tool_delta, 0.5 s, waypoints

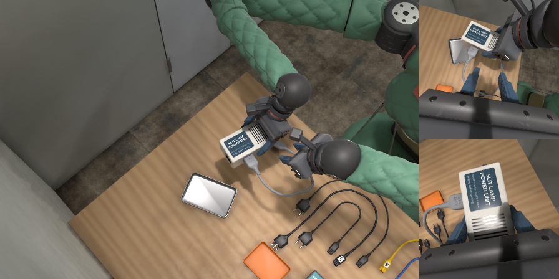R 76 1308 553, -44 86 -25, -50 0 87, 75. L 163 1200 469, -39 83 40, 73 1 68, 40. Camera 1506, -3 92 39, 100 3 0

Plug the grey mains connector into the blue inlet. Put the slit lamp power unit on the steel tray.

R525482578477501539490 L484518448501501499500
